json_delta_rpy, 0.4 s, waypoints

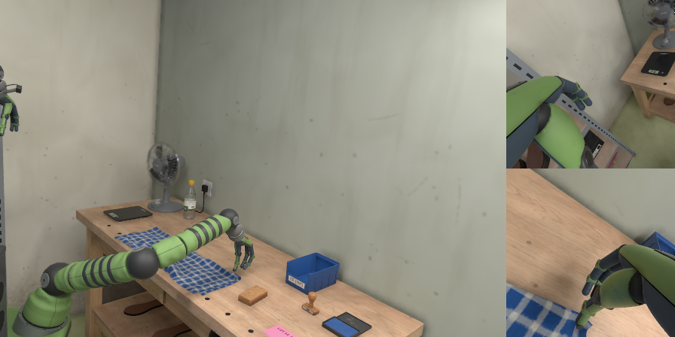R 126 -907 47, -2 5 -100, 54 -84 -5, 30, tips 15 19 147, 23 64 143, 6 65 143. L 360 20 508, 0 0 -100, -100 0 0, 118, tips 15 27 141, 23 -110 144, 6 -110 144. Camera -1447 -579 816, 95 -21 -21, -19 -98 10

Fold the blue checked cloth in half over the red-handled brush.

{"right": {"position": {"x": -46.9, "y": 66.3, "z": 13.7}, "rotation": {"roll": -2.0, "pitch": -2.1, "yaw": 20.4}, "grip": 0.26, "thumb": {"thumb_x": 0.0, "thumb_y": -0.6, "thumb_z": 0.0}, "index": {"index_x": -0.8, "index_y": 0.6, "index_z": 0.2}, "middle": {"middle_x": 0.0, "middle_y": -1.0, "middle_z": 1.0}}, "left": {"position": {"x": -0.8, "y": 0.1, "z": 0.1}, "rotation": {"roll": -0.1, "pitch": 0.0, "yaw": 0.0}}}
